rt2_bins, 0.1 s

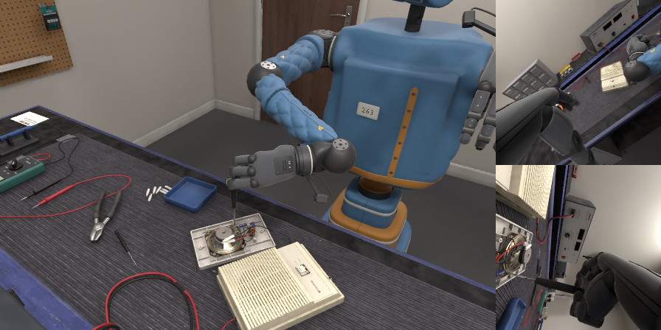R 649 -186 146, 8 -94 -33, 95 -3 32, 0, tips 18 33 108, 25 55 109, 6 45 63, -14 43 56. L 439 202 280, 0 0 -100, -100 0 0, 96, tips 17 13 122, 29 -106 123, 6 -107 125, -18 -107 121. Camera 1105 159 548, -69 -46 -55, -55 83 0

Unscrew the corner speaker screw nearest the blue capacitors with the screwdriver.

0 128 128 127 128 128 128 255 128 128 128 128 128 128 128 128 128 128 128 128 128 128 128 128 128 128 0 128 128 128 128 128 128 128 128 128 128 128 128
